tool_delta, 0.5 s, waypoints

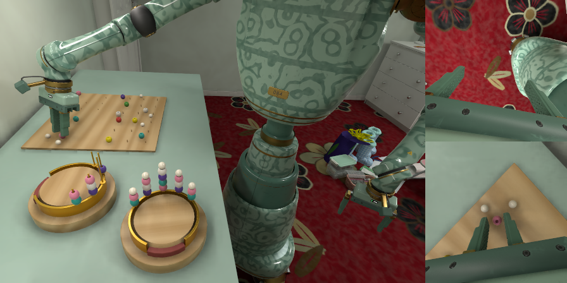R -425 425 612, -12 97 -22, -88 0 48, 28. L 541 627 505, 1 100 0, -85 1 53, 110. Base. Camera 1282, 5 57 82, 100 -8 0

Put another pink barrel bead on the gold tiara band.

R497500513500500500500 L500500500 B500500500
